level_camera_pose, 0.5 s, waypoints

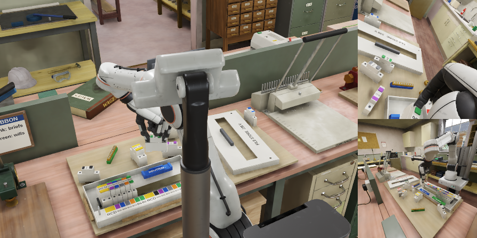R -107 823 1184, 0 100 2, 100 0 -6, 23, tips 21 36 176, 21 96 178, 9 64 89, -14 60 80, -31 59 72. Base. Camera 1009, -1 53 85, 100 3 0
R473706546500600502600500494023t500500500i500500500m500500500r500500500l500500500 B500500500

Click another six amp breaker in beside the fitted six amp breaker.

R464708528500600500577500437007t501515497i502484496l501500501
